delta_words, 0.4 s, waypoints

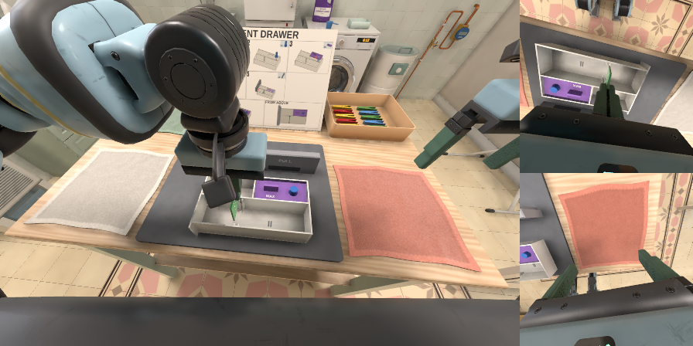R 334 213 196, -1 100 0, 100 1 0, 110. L -48 267 167, 0 100 -1, -100 0 10, 2. Base. Head 0 52. Camera 406, 0 78 62, 100 0 0

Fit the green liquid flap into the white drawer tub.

R right 0 L right 1 down 14 near 3 tipaway 0 close 2 B500500500
